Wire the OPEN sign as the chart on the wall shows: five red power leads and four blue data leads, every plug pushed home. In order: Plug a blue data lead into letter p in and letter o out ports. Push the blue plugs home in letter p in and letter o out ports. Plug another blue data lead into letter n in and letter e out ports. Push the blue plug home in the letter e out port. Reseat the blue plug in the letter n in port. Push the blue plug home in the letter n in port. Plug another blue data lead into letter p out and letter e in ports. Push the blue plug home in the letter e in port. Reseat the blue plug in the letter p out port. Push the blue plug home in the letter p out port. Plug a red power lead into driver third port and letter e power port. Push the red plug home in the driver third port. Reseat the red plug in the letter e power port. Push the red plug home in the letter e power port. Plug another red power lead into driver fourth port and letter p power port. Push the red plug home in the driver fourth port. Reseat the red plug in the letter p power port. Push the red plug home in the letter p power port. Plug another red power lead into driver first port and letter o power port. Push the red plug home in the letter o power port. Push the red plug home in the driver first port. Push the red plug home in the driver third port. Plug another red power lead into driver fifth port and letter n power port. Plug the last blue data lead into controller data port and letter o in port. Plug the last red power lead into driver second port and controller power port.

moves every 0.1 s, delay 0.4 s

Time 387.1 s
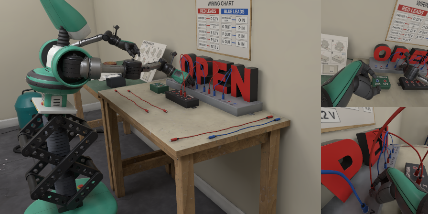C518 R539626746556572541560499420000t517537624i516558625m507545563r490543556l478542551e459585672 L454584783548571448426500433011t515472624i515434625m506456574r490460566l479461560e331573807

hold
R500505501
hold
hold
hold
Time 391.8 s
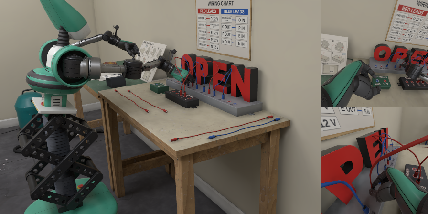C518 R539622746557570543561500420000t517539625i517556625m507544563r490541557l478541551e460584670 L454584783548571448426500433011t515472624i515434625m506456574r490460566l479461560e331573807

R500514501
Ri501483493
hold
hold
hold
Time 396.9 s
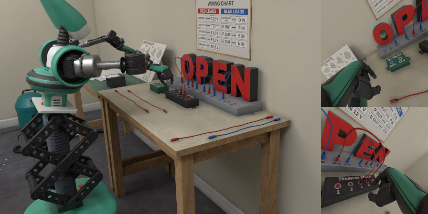C518 R503614706532595496592468477012t515528624i515566625m507544574r490541566l479539559e469570629 L446599781507600503419507441011t515472624i515434625m506456574r490460566l479461560e351572808

R496505479485490503500 L495515497512502508500
R497506479484491503500 L495516496512501509500
R497508480484491503500e497495488 L496518496512501509500
R497510480485490503500e496496487 L496519497512502508500
R497512479485490503500e495499487 L495522498512502508500
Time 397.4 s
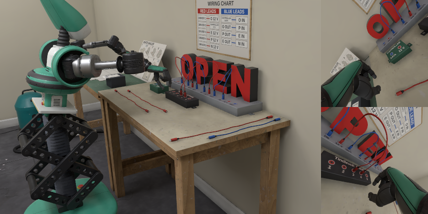C518 R500615694529592474596471504012t515528624i515566625m507544574r490541566l479539559e467568621 L444606781492596526417508445011t515472624i515434625m506456574r490460566l479461560e359571806

R497515479485490503500 L495524497512501508500
R497520480485490503500 L496528497512501508500
R497524481485491503500 L496532497511502508500
R498523485488493502500 L497529499509502506500
R499520489491495501500 L498525499506501504500
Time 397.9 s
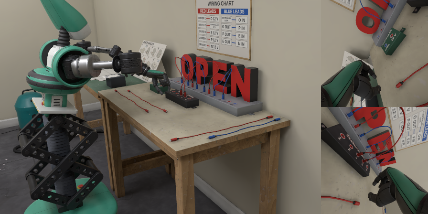C518 R499619682531583454594481529012t515528624i515566625m507544574r490541566l479539559e465566613 L441616780478585547414506449011t515472624i515434625m506456574r490460566l479461560e368573804

R499513493495496501500 L499516499504500503500
R499507496498498501500 L499509499e506501498
Re501497502
R500501500 L500501500
R500499501
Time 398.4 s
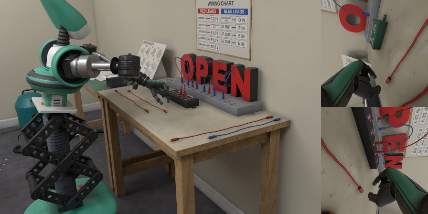C518 R498631672536572440589494546012t515528624i515566625m507544574r490541566l479539559e463569609 L439631780470572562412505452011t515472624i515434625m506456574r490460566l479461560e376579800

hold
R499501500 L500501499
R500509499500500499500 L500507499
R500516498 L500513499
R499517499 L500515499
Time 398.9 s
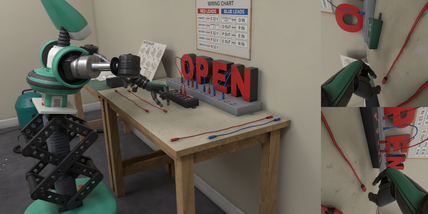C518 R498633672536571440588496548012t515528624i515566625m507544574r490541566l479539559e464569609 L439633780469571563412504452011t515472624i515434625m506456574r490460566l479461560e378580799

R499513500 L499512499
R500509500 L499508500
R500504499 L500505500
R499502499
hold
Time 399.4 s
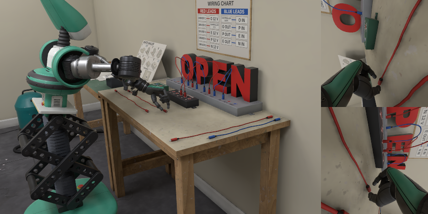C518 R497638671536571439588495547012t515528624i515566625m507544574r490541566l479539559e464571610 L439638779469571563412504452011t515472624i515434625m506456574r490460566l479461560e378582799

R500501500499500500500 Lt502500500
Rt502499501
Rt503499501 Lt503500500
Rt502502500i500497500 Lt503497500i500502500
Rt502505500i501495500 Lt502495500i500504500
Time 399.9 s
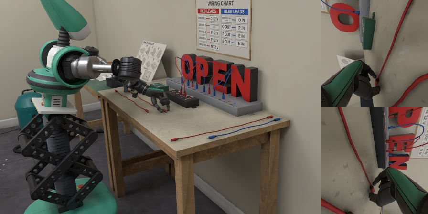C518 R497640671537571439588495547011t513529624i515566625m507544574r490541566l479539559e464572611 L439640779469571563412504452011t513472624i515434625m506456574r490460566l479461560e379583798

Ri500495500 Li500505500
Rt501505500i500495500 Lt502495500i501505500
Rt501506500i500495500 Lt502495500i501505500
Rt502506500i501495500 Lt502495500i501506500
Rt502506500i501494500 Lt501495500i500507500
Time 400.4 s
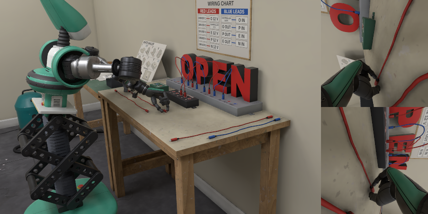C518 R497640671537570439588496547008t513531624i516562626m507544574r490541566l479539559e465572611 L439640779469571563412504452009t513470624i515436625m506456574r490460566l479461560e379583798

Rt502504498i501495498 L499502500t501495500i501508499
Rt503509496i502490496m500500498r500500498l500500498 Lt501497499i501505498
Rt503515494i503485493m500500497r500500497 Lt502492497i502510496m500500498r500500498l500499498
Rm500500497l500500497 Lt503487495i503515494m500500497r500500497l500500497
Rm500500497r500500497 Lt503486495i503516494l501500497
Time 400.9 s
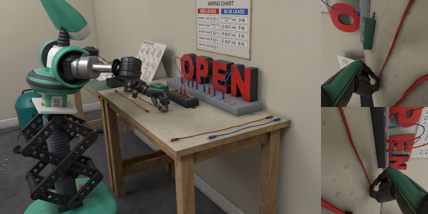C518 R497640671537570439588495547001t513535625i516558627m507544574r490541566l479539559e465572611 L439640779469571564412505452001t514465625i515441627m506456574r490460566l479461560e379583798

Rt502513496i502486495m500500497r500500497l501501498 Li503516494m500500497r500500497l501500497
Rm500500497l501501498 Lt502487496m500500497r500500497
Rm500500497r500500497l500501498 Lm500500497l500500498
R500501500 Lm500500497r500500497l500500498
Rm500500497r500501497l500500498
